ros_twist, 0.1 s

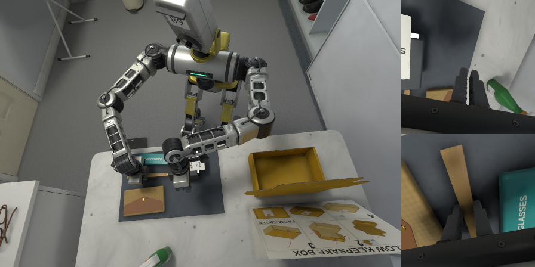R 553 -156 23, 0 1 -100, -96 -28 0, 19. L 570 79 165, 36 20 -91, 86 32 40, 6. Base. Camera 644 212 910, -36 -18 -91, -26 96 -8

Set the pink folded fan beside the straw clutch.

right_twist: {linear: {x: -0.003, y: 0.001, z: 0.179}, angular: {x: 0.00, y: 0.00, z: 0.00}}
right_gripper: {position: 0.014}
left_twist: {linear: {x: 0.000, y: 0.000, z: 0.000}, angular: {x: 0.00, y: 0.00, z: 0.00}}
left_gripper: {position: 0.008}
cmd_vel: {linear: {x: 0.000, y: 0.000}, angular: {z: 0.00}}
